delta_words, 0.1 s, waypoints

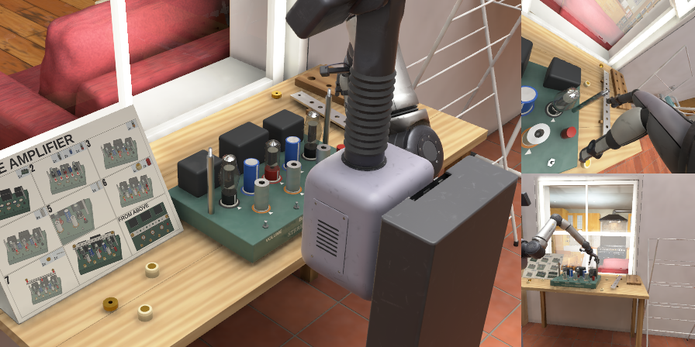R 210 857 1653, 0 100 0, -10 0 99, 81, tips 12 -10 103, 20 86 105, 5 89 105, -9 33 55. Base. Camera 1080, 1 54 84, 100 -2 0

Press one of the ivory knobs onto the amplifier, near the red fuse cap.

R down 1 tipaway 0 close 3t500505501i500496500m500494500r500500500 B500500500
